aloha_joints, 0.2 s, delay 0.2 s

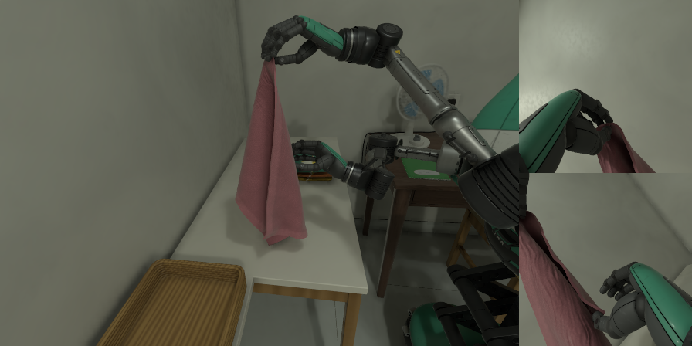R joints 111 30 -81 111 -15 -94 149, 678 -44 258, 95 32 0, 29 -85 45, 32, tips 16 25 123, 21 71 125, 4 73 125, -12 73 122, -27 76 109. L joints 148 1 -76 55 25 -75 61, 715 -11 499, 85 18 -50, -49 -10 -86, 1, tips 14 -47 120, 22 -63 126, 4 -63 125, -13 -57 122, -27 -59 110. Torso joints 70. Base. Camera 631 561 553, 20 -85 -48, -98 -18 -9
[2.592, 0.020, -1.332, 0.958, 0.441, -1.311, 1.056, 0.01, 0.014, -0.047, 0.120, 0.022, -0.063, 0.126, 0.004, -0.063, 0.125, -0.013, -0.057, 0.122, -0.027, -0.059, 0.110, 1.940, 0.517, -1.417, 1.937, -0.258, -1.644, 2.592, 0.33, 0.016, 0.025, 0.123, 0.021, 0.071, 0.125, 0.004, 0.073, 0.125, -0.012, 0.073, 0.122, -0.027, 0.076, 0.109, 0.070, 0.000, 0.000, 0.000]

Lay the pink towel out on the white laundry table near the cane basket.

[2.592, 0.020, -1.332, 0.959, 0.440, -1.312, 1.056, 0.00, 0.019, -0.065, 0.111, 0.020, -0.044, 0.119, 0.005, -0.055, 0.122, -0.013, -0.057, 0.121, -0.027, -0.059, 0.110, 1.929, 0.491, -1.411, 1.850, -0.272, -1.582, 2.605, 0.38, 0.015, 0.021, 0.124, 0.021, 0.073, 0.126, 0.004, 0.073, 0.125, -0.012, 0.073, 0.122, -0.027, 0.075, 0.109, 0.070, 0.000, 0.000, 0.000]
